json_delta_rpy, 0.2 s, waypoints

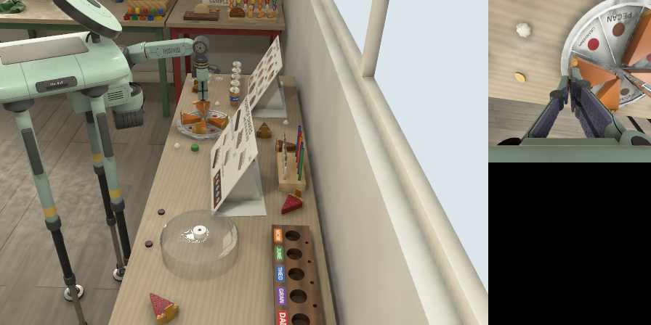R 632 194 103, 0 0 -100, -34 -94 0, 2. Base. Camera -129 -1572 1045, 40 72 -57, 88 -48 2

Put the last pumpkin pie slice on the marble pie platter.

{"arm": {"position": {"x": 0.7, "y": 0.4, "z": -18.1}, "rotation": {"roll": -0.1, "pitch": 0.0, "yaw": 0.2}, "grip": 0.00}, "base": {"forward": -0.1, "left": -0.5, "turn_left": 0.0}}
